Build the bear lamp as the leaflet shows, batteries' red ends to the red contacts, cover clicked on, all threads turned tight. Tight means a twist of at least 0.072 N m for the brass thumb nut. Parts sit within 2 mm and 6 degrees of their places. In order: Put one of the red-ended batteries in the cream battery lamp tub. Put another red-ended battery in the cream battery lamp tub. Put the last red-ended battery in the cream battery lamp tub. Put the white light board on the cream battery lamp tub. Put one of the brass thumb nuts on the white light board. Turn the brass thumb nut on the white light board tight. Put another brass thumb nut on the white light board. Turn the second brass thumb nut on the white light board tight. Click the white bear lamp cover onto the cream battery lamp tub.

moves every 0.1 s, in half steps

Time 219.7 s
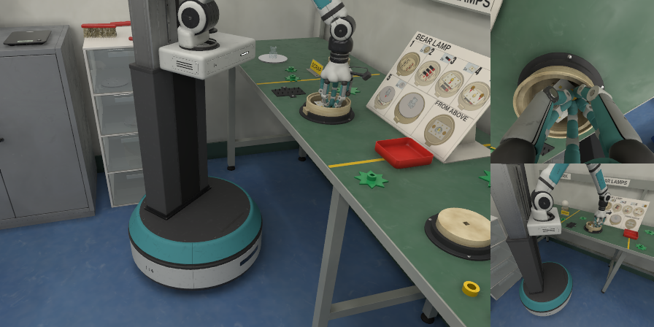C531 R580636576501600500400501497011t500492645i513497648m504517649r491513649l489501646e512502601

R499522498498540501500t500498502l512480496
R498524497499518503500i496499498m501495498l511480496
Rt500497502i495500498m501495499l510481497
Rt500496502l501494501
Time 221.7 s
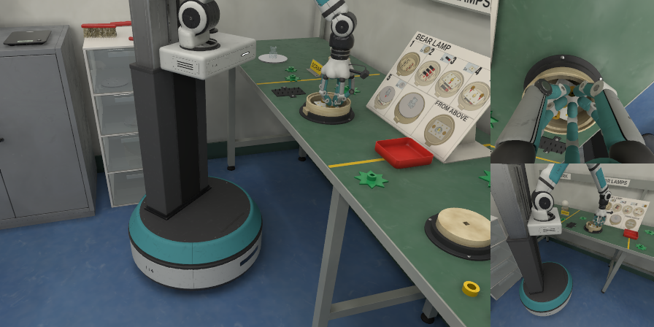C531 R580633576500600500401500515023t500479646i518494645m511515646r489515646l482494646e511501602

R497482502500490500500t500493501i509497502m505507502r494507502l491497502
R496464508500476500500t500492500i509497500m505508500r494508500l491497500
R492460517500450500500t500492500i508498500m505507500r495507500l491497500
R490466524500422500500i506498500l494498500
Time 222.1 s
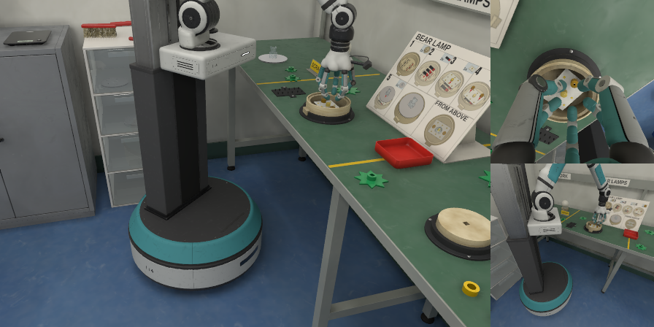C531 R579627578500600500401500488042t500471647i527491646m517523646r483523647l473491647e507498604

R489476527500406500500
R490484528500402500500
R490486528502404499500
R487488528502408499500
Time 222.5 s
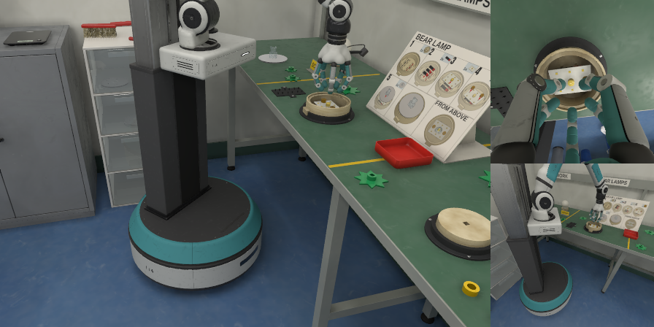C531 R577624585500600500432500426046t500469647i530490646m518525647r482525647l471491647e503495608

R490490521500428500500
R493492514500452500500
R496496508500474500500
R497498502500490500500
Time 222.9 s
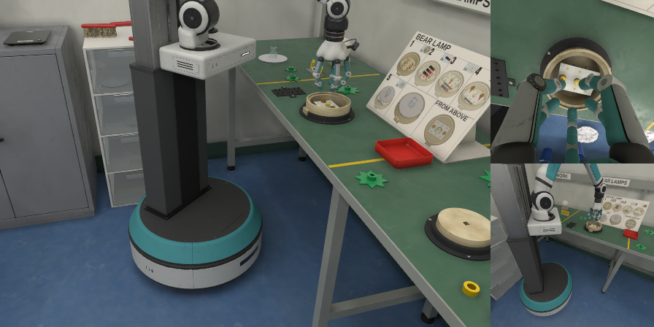C531 R577622587500600500459500409046t500469647i530490646m518525647r482525647l471491647e501494609

hold
hold
hold
R494492519501492497500
R488488542500484493500
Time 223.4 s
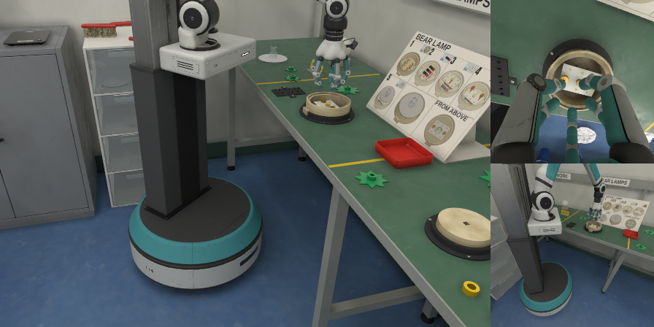C531 R576622590501600500463500407046t500469647i530490646m518525647r482525647l471491647e500494610

R479492572495472482500
R473498596493462471500
R468498613493454468500
R467498622494450473500
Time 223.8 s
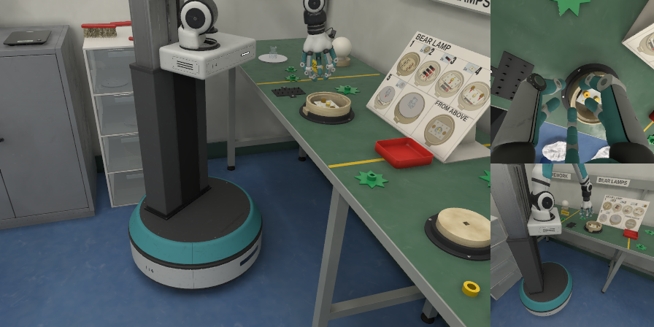C531 R571621611521598498491500400046t500469647i530490646m518525647r482525647l471491647e488489617

R468500623497448485500
R471500624498446497500
R471500624496446501500
R471500624496444501500
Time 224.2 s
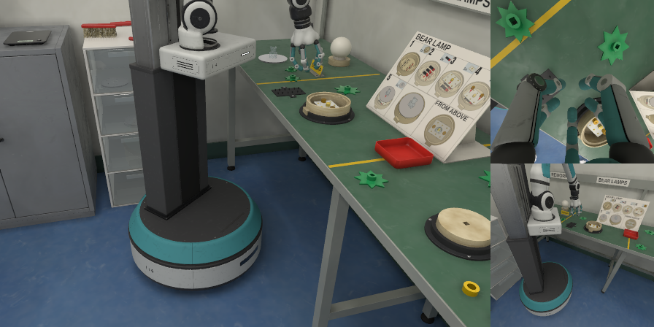C531 R565621638525597503530495405046t500469647i530490646m518525647r482525647l471491647e481487623

R469500625497444499500
R470500627499444498500
R472500626498444497500
R472500626499446496500
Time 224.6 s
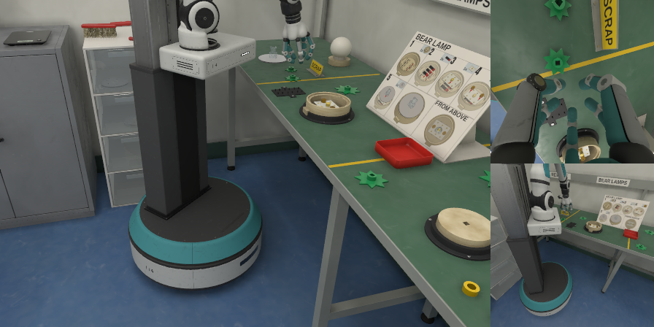C531 R559622665524597510566491425046t500469647i530490646m518525647r482525647l471491647e481487627

R472500626500448493500
R471500624502448492500
R469500625502450492500
R472498626500452493500
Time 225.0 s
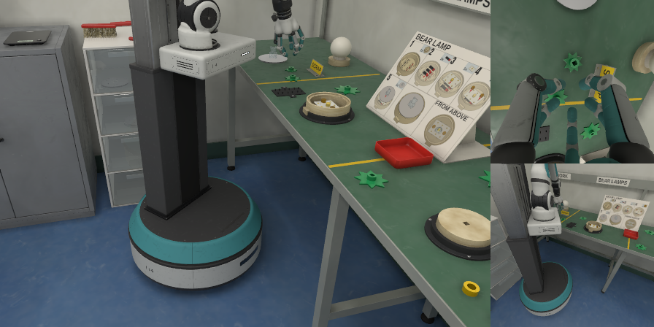C531 R553622692525595519588486454046t500469647i530490646m518525647r482525647l471491647e482488634

R473500627499452496500
R473500627497454499500
R473500627486456507500
R475498626475458517500
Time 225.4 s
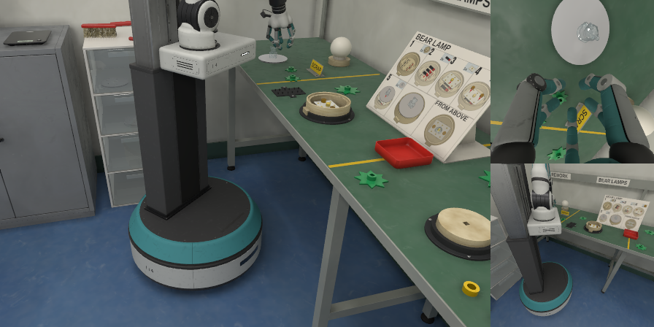C531 R547622720516597518598486487046t500469647i530490646m518525647r482525647l471491647e487493647

R477498619469462521500
R479500604471466522500
R482500577480474516500
R487498552488484508500
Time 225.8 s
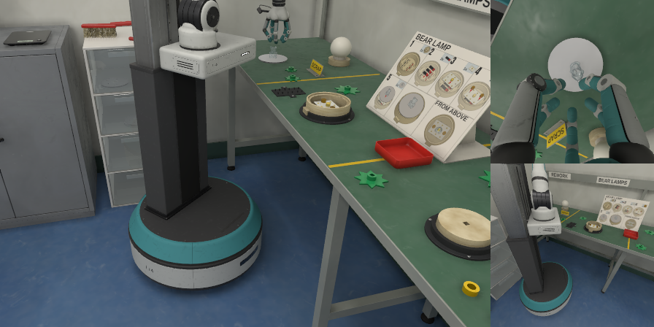C531 R543622740501600501599499510046t500469647i530490646m518525647r482525647l471491647e494504665

R494496526497492502500
R497498509
hold
hold
R502498499
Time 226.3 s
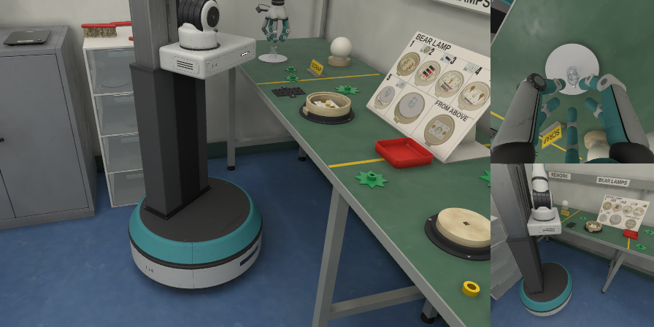C531 R542622742500600500599500512046t500469647i530490646m518525647r482525647l471491647e495506668

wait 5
R501498497
hold
hold
R501500497
hold
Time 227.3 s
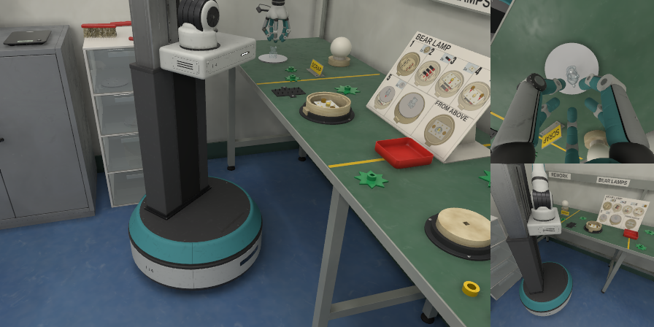C531 R543622742500600500599500512046t500469647i530490646m518525647r482525647l471491647e495506668

R501500497500502500500
R497500499500516500500
R496504501500536500500
R494508502500562500500
